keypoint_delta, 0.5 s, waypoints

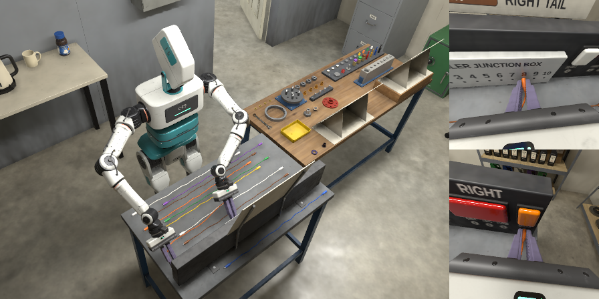R -152 1659 793, 45 71 -55, -77 0 -63, 11. L 123 1661 1049, 34 69 -63, -76 -19 -62, 11. Base. Camera 1716, 3 74 68, 100 -4 0

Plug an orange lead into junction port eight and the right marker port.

R500499500513500511490500492 L500500500490497489512503508 B500500500
